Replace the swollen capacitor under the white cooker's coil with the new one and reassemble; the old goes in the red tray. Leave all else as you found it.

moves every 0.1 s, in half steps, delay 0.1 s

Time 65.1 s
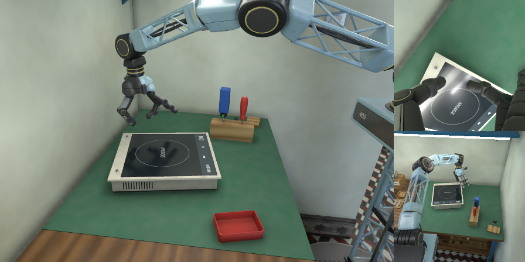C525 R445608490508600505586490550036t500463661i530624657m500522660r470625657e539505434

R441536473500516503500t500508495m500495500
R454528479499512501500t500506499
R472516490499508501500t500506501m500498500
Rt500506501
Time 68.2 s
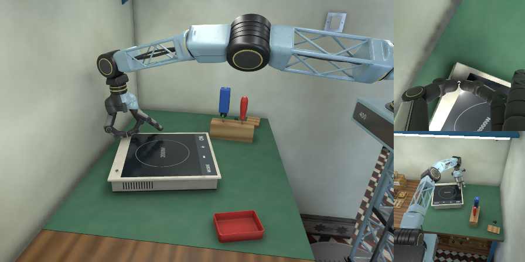C525 R436619486508600504590491543001t500486658i530621660m500510661r470625657e536524442

Rt500502498i500502498m500495496r500497503
Rt500504497i500498502m500491494r500493506
Rt500505497i500494505m500491494r500493506
Rt500506497i500492506m500490494r500492506
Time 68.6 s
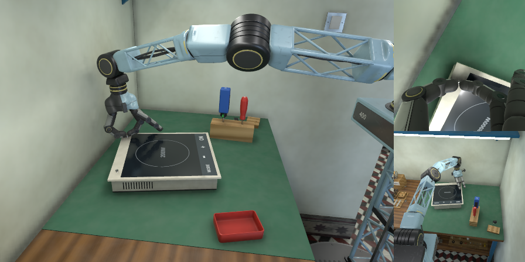C525 R437619486508600504590491543001t500485658i530618663m500510660r470619661e536524442

Ri500492506r500492506
Ri500494504r500492506
Ri500494504r500492505
Ri500495503r500492505
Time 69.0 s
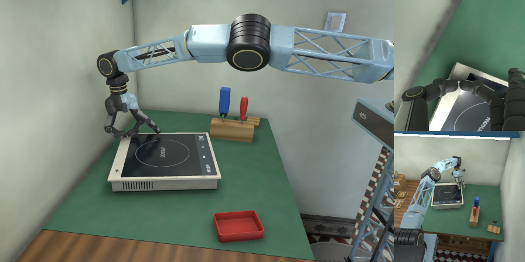C525 R436619486508600504590491543001t500486658i530609669m500510660r470610668e536524442

Ri500494503r500492505
R500498500i500495503r500492505
R500496500i500495503r500492504
R500494500i500495503
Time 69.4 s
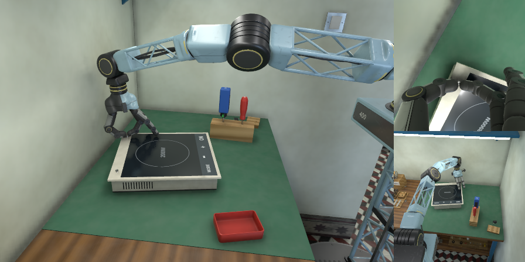C525 R436619486508600503590491543001t500486658i530604672m500510660r470602673e536524442

R500492500
R500488500i500498501r500496501
R500484500
R501482499
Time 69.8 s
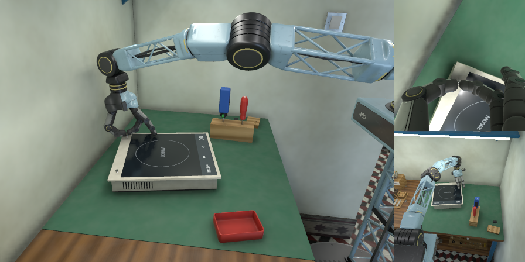C525 R436617486508600504590491543001t500485658i530600675m500510660r470595676e536523442

R501480499
R509480513
R525484537
R545488562e507460496
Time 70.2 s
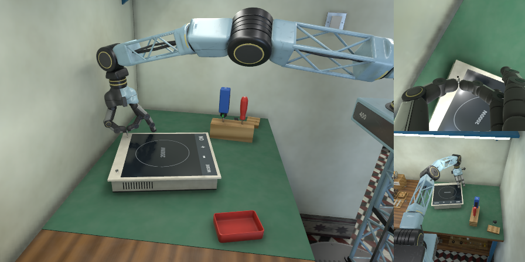C525 R438613488508600504590491543001t500485658i530599675m500510660r470594676e537518441

R560486581e510452502
R566484591
R570480598
R571482597
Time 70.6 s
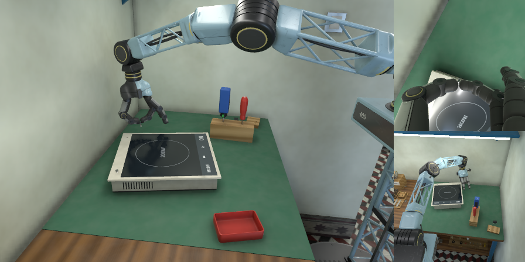C525 R453609509507600503590492543001t500485658i530599675m500510660r470594676e539507444

R570482596
R570482598501502499500
R570482599
R571484597
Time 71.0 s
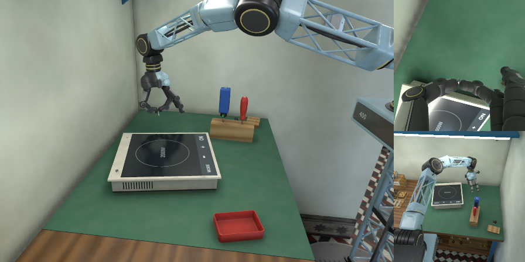C525 R468606530508600504590492542001t500485658i530599675m500510660r470594676e543499453

R571482597
R577486592
R585490582e518476532
R595498570
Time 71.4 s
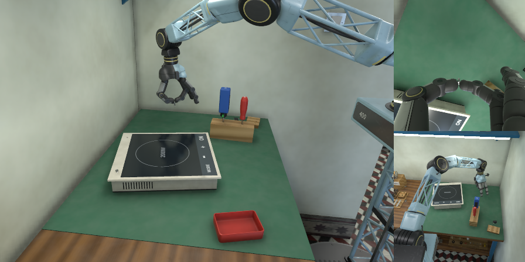C525 R485603550508600504590491542001t500485658i530599675m500510660r470594676e547493463

R606506555
R611514537
R617522519
R618526509501502499500
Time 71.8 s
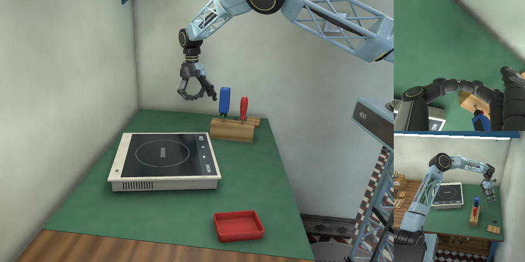C525 R509606559507600504590492542001t500485658i530599675m500510660r470594676e552484466

R617526505
R616526503e519468507
R617528502e521472511
R617528502e524474521
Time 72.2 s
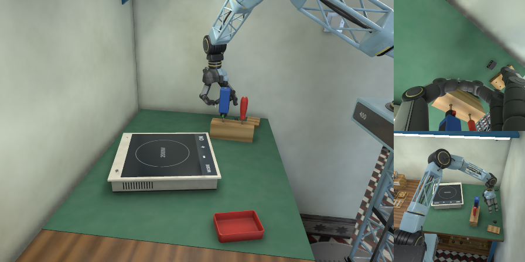C525 R532611560507600505591491541001t500485658i530599675m500510660r470594676e558475467

R619528503499502499500e527476527
R616528503e528476534
R617530502e529480538
R610526503e531482540
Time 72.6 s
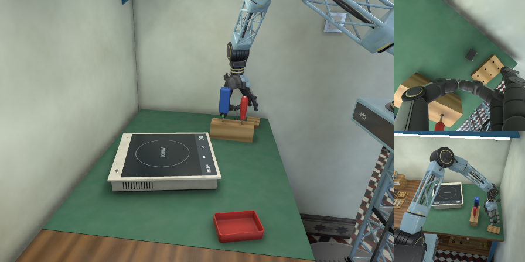C525 R558618561508600504591491541001t500485658i530599675m500510660r470594676e565470475

R599526502e530488540
R575526502e522496534
R544530501e508508527
R518524500e499510517
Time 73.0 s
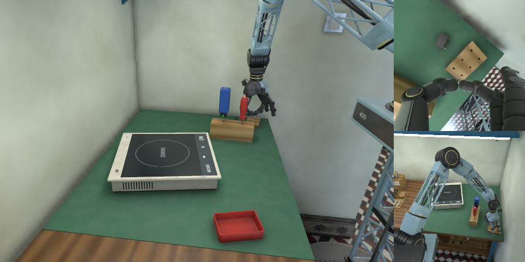C525 R577624562508600504591491541001t500485658i530600675m500510660r470594676e570469483

R507512499e498506507
Re500502500
hold
hold
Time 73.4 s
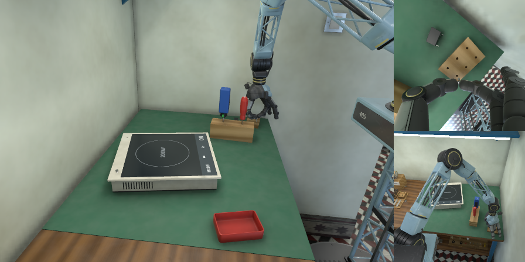C525 R579626562508600504591491541001t500485658i530600675m500510660r470594676e570469484

hold
R499500501497500508500
R499502501492500515500
R500500503492500515500
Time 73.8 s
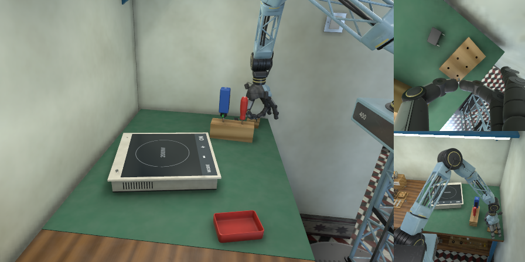C525 R579627562503600502591496541001t500485658i530600675m500510660r470594676e574467488

R499500501494500514500
hold
hold
hold
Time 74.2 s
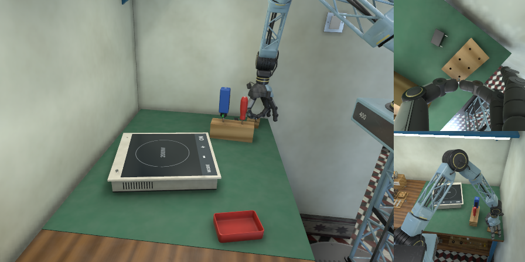C525 R578627562497600499591503541001t500485658i530600675m500510660r470594676e578466492

hold
R500500500
R500504500
R501508499t500507495i500499500m500491495
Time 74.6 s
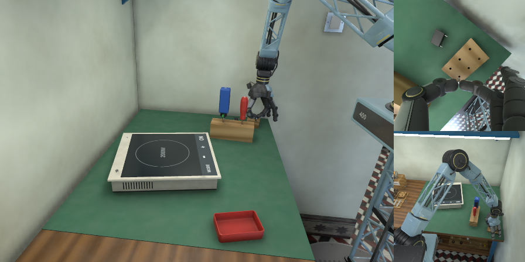C525 R578627562497600499591503541001t500485658i530600675m500510660r470594676e578466492

R501510499500502500500
R500508500
R499506499i500498501
R499506499
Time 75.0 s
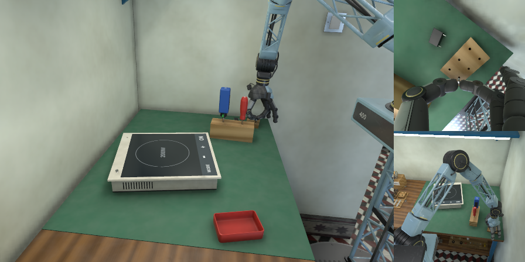C525 R578629562497600499592503540001t500486658i530598675m500510660r470594676e578467493

R501506499
R500506500
R500506500
R500506500
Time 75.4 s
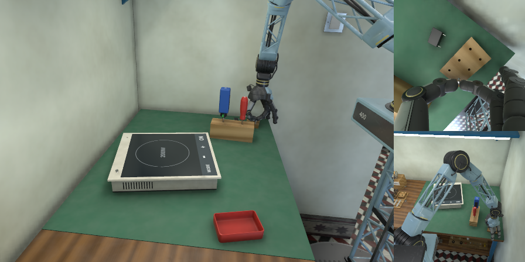C525 R578630562497600499592503540001t500486658i530597676m500510660r470594676e578468494

R501504499
R501504499
hold
hold
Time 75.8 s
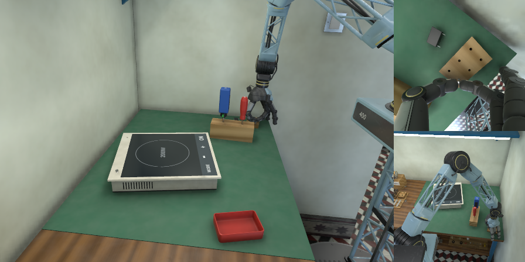C525 R578631562497600499592503540001t500486658i530597676m500510660r470594676e578468494

hold
Rt500504497i500499500m500494497
Rt500501500i500499500m500499500
Rt500499500i500501500m500501500
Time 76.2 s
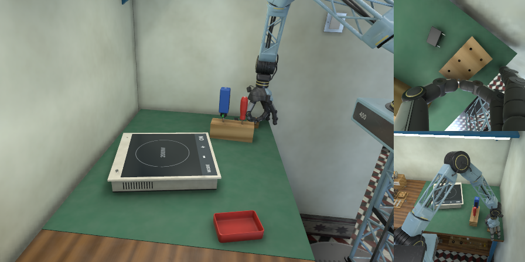C525 R578631562497600499592503540001t500486658i530596676m500510660r470594676e578468494

Ri500501500
Rt500498500m500502500
Rt500496500i500510494m500505500r500511495
Rt500495500i500516491m500507500r500520489
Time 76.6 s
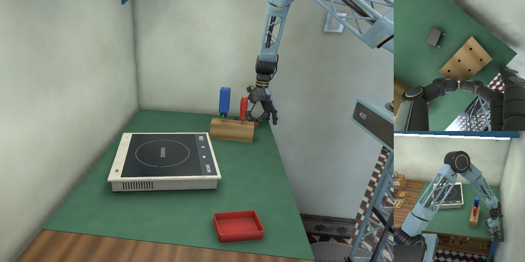C525 R578631562497600499592503540005t500484658i530598675m500512660r470596675e578468494

Ri500516490r500517490
Rt500498500i500515490m500503500r500518488
Ri500510492r500513491
Ri500510492r500510493
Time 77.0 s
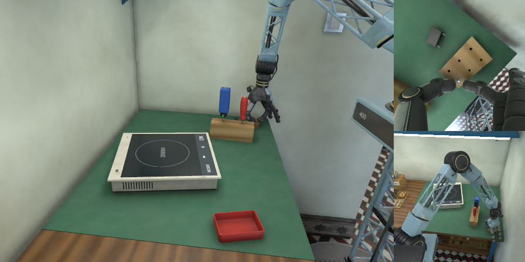C525 R578631562497600499592503540014t500480658i530616664m500517660r470617663e578468494

Rr500505496
Ri500504496
hold
R500494500501500499500i500501499m500501500
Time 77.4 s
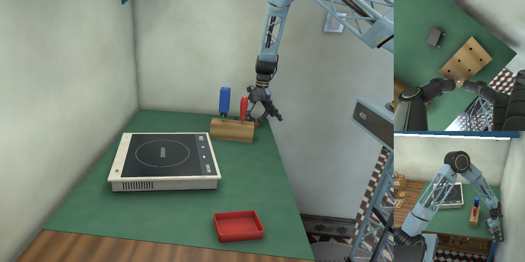C525 R578631562497600499592503540014t500480658i530623659m500517660r470624657e578468494

R500480500502500493500i500505496
R502468496505498488500i500505496
R508464488508498485500
R521462476506498486500
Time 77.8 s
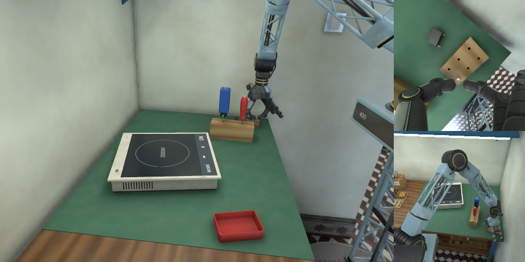C525 R579626561503600502591497541015t500480658i530625657m500518660r470625657e573466486

R537456461
R554450446500496497500
R564442434
R556440422500496500500
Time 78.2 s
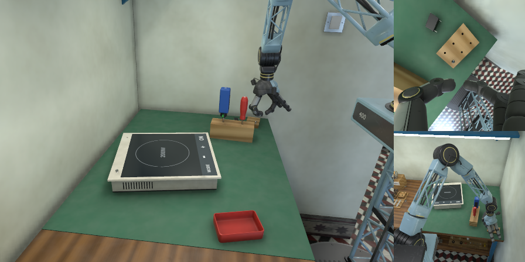C525 R588616552508600504590491542015t500480658i530624658m500518660r470625657e579454476

R536442411499494499500
R505452407499494499500
R462468407499496499500
R429482413499496499500
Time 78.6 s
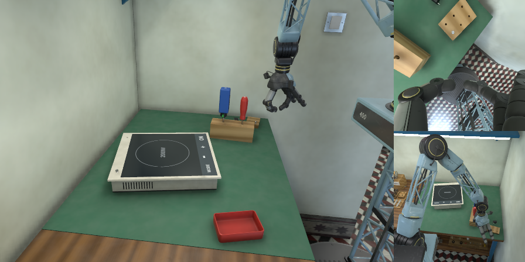C525 R593605533507600505589492545015t500480658i530624658m500518660r470625657e586441459

R411492419497496497500
R405498424499496499500
R402500427500496500500e469514420
R403500428500496500500
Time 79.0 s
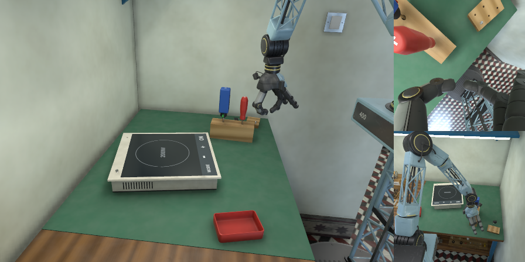C525 R571603513508600505587491548015t500480658i530624658m500518660r470625657e580442441

R402500430499496499500
R402500430499496501500
R403500428499496501500
R403500428499496501500
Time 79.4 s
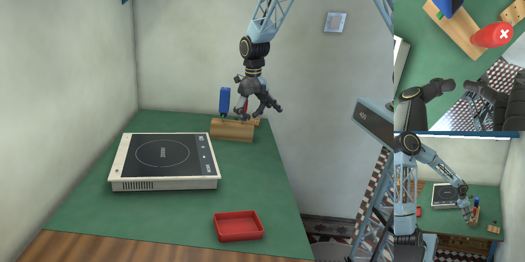C525 R549603498508600505586491551015t500480658i530624658m500518660r470625657e575446425

R402500430500496500500
R402500430500496500500
R403500428499496501500
R403500428500496503500
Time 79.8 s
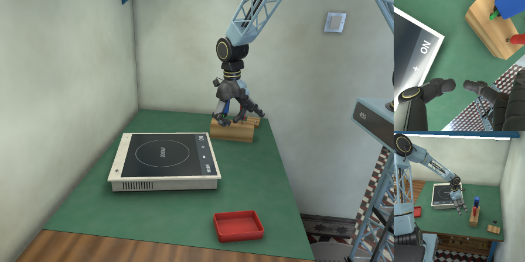C525 R528603482508600505584490553015t500480658i530624658m500518660r470625657e571452413

R403502431500496503500
R400504431499496501500
R400508434499496501500
R399510435499496501500
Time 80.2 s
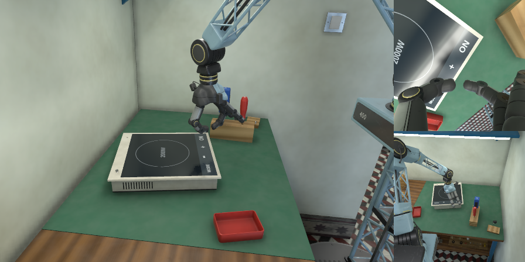C525 R509603468508600505583491555015t500480658i530624658m500518660r470625657e566460403

R399512435500496503500
R399514435501496501500
R400514437500496500500
R398514438499496501500
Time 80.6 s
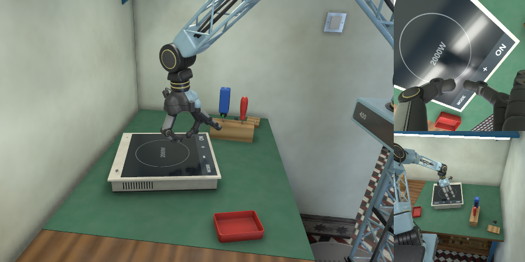C525 R486606454508599506581490558015t500480658i530624658m500518660r470625657e559472397

R397516439498496504500e465564485
R397516439500496503500
R397516437499496501500
R401516441499496501500
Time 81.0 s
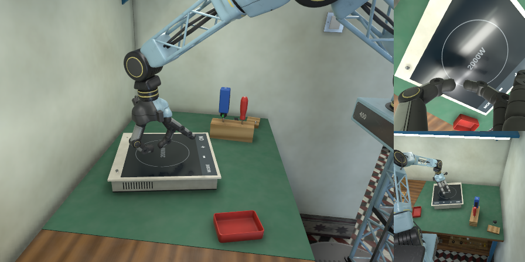C525 R461610438508599506579490560015t500480658i530624658m500518660r470625657e551488395

R411514449
R426510456498498504500
R445506469498498504500
R466504483
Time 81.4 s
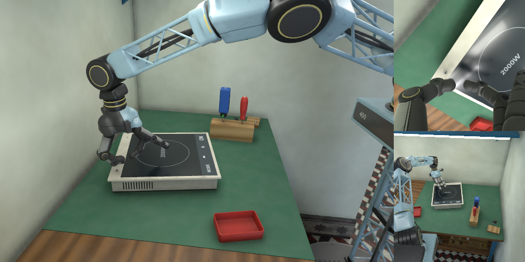C525 R445612428508600506578490562015t500480658i530624658m500518660r470625657e545502397

hold
R497500500
hold
hold
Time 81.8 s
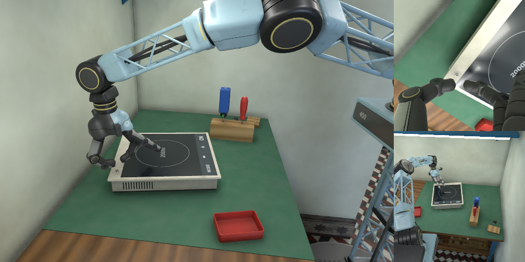C525 R443612427507600505578491562015t500480658i530624658m500518660r470625657e544503398

hold
R494516503
R488532505m500499500
R491536505
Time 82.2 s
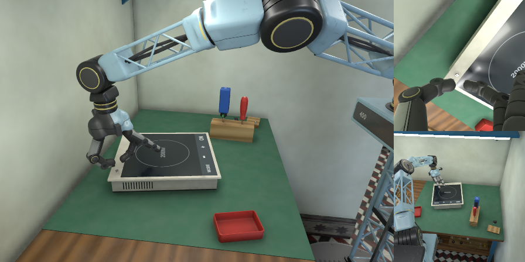C525 R442616427507600505578491562015t500480658i530624658m500518660r470625657e543506399

R497524503
R500510500500498500500
hold
hold
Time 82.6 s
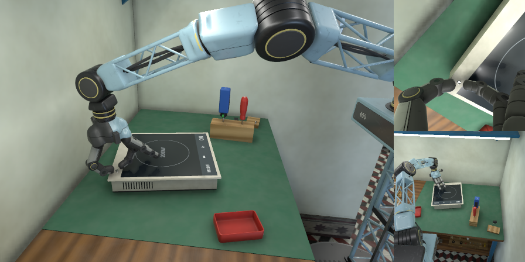C525 R441619427507600505577491563014t500480658i530624658m500517660r470625657e542509400

hold
Rt500502500i500501499m500498500
Rt500505500m500495500
Rm500495500
Rt500505500m500495500
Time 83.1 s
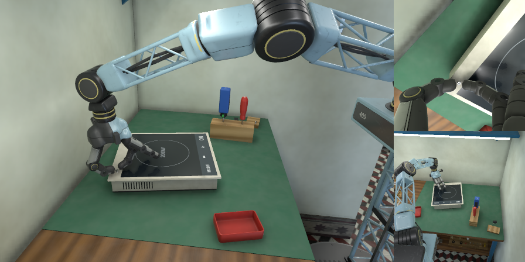C525 R441619427507600505577491563006t500484658i530623659m500513660r470625657e542509400

Rt500504500m500495500
Rt500504500m500495500
Rt500499500m500498500
Rt500501498i500501499m500496497r500499501
Rt500503497i500497502m500493495r500495504
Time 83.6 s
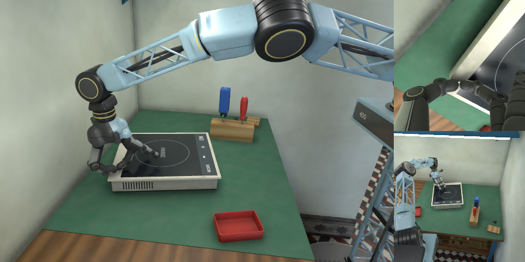C525 R441619427507600505577491563002t500486659i530623659m500510661r470625657e542509400

Rt500506496i500493506m500491494r500491507
Ri500492507r500492507
Rt500507496i500494505m500490494r500492506
R500498500i500495504r500492506
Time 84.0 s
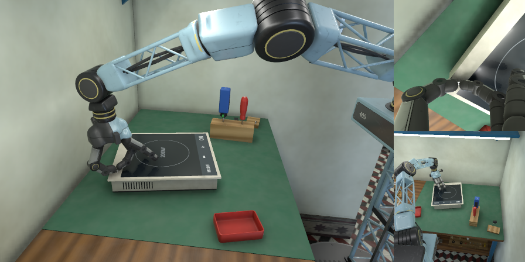C525 R441619427507600505577491563002t500485658i530614666m500510660r470616664e542509400

Ri500496503r500492505
R500496500i500497502r500492505
R500496500i500498501r500492505
R500492500i500498501r500492504
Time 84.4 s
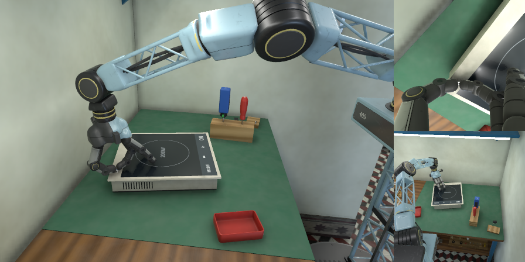C525 R441619427507600505577491563001t500485658i530609670m500510660r470605671e542509400

R500490500i500498501r500494503
R500486500i500496502r500496502
R500484500i500495503r500495502
R500480500
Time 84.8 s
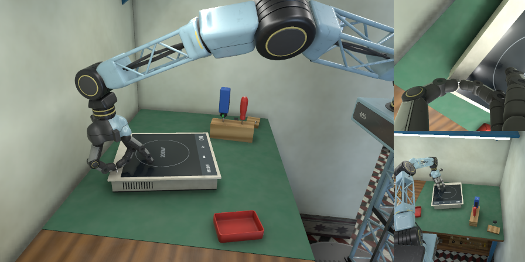C525 R441617427507600505577491563001t500485658i530605672m500510660r470599674e543507400

R503478506i500495502
R511482527500502500500
R523484555
R535482584500504500500i500496502r500499500e506464519
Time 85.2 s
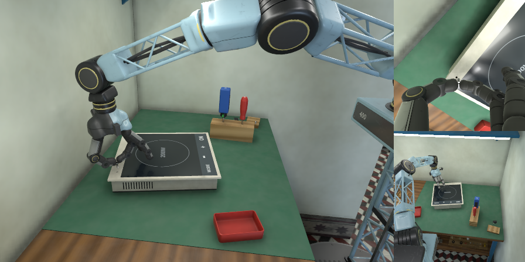C525 R443613431507600505578491562001t500485658i530599674m500510660r470595676e544502401

R543478601i500495502e507460526
R547478609500504500500e507458534
R547476611
R547476611500504497500
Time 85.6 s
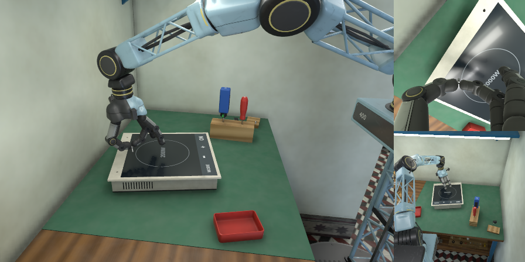C525 R454607456506600505580492560001t500485658i530594676m500510660r470594676e545493408

R547478611500504497500
R547478611501504499500
R548476610500504500500
R548476610500504500500
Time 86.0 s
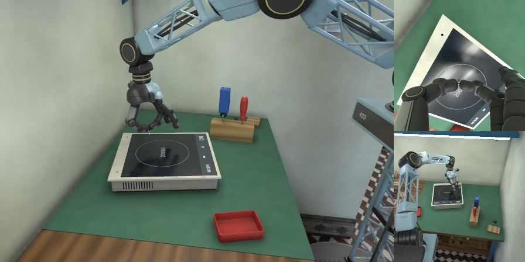C525 R464602481507600505581491557001t500485658i530594676m500510660r470594676e547486420

R547478611501504499500e504482550
R547478611501504499500e503488551
R547478611500504500500e504488555
R546476614500504500500
